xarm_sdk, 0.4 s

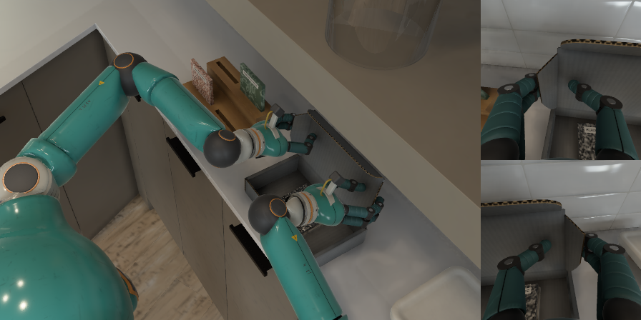R 644 -108 144, 94 -8 -33, -8 -100 2, 32, tips 0 -24 145, 12 25 147, -12 27 147. L 647 100 142, 92 8 -37, 8 -100 -2, 28, tips 0 20 144, 12 -23 147, -12 -27 147. Base. Camera 91 -538 1002, 35 56 -75, 85 -53 0
right.set_servo_cartesian([644.2, -108.0, 144.0, 177.3, -70.5, -2.1])
right.set_gripper_position(219)
right.move_thumb(0.0, -23.7, 145.3)
right.move_index(11.5, 24.8, 146.9)
right.move_middle(-11.5, 26.9, 147.2)
left.set_servo_cartesian([647.4, 99.6, 142.1, -177.6, -68.0, 2.2])
left.set_gripper_position(189)
left.move_thumb(0.0, 20.0, 144.4)
left.move_index(11.5, -23.5, 146.9)
left.move_middle(-11.5, -26.9, 147.4)
base.move(0.0, 0.0, 0.0)

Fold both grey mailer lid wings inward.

right.set_servo_cartesian([628.0, -83.1, 147.5, 181.4, -70.1, -0.7])
right.set_gripper_position(118)
right.move_thumb(0.0, -24.0, 146.2)
right.move_index(11.5, 20.9, 146.0)
right.move_middle(-11.5, 16.8, 145.1)
left.set_servo_cartesian([631.7, 75.1, 145.5, -181.6, -67.7, 1.1])
left.set_gripper_position(126)
left.move_thumb(0.0, 24.5, 145.5)
left.move_index(11.5, -21.6, 146.2)
left.move_middle(-11.5, -22.9, 146.4)
